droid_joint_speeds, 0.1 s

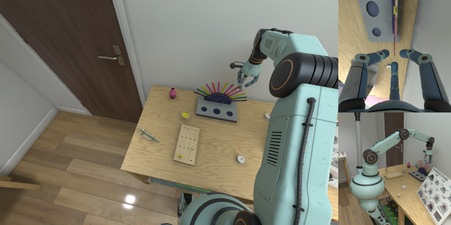R joints 4 51 55 -4 69 28, 656 -66 209, 0 -7 -100, 86 -51 3, 27, tips 0 -22 147, 18 11 147, -18 10 146. Torso joints 317. Base. Head 12 57. Camera 37 225 756, 53 11 -84, 21 -98 0

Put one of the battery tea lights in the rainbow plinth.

[0.33, 0.04, 0.01, 0.05, -0.07, -0.39, 0.65, 0.000, 0.000, 0.000, 0.000, 0.000, 0.000, 0.000, 0.000, 0.000, 0.000, 0.000, 0.000, 0.00, 0.00, 0.00]
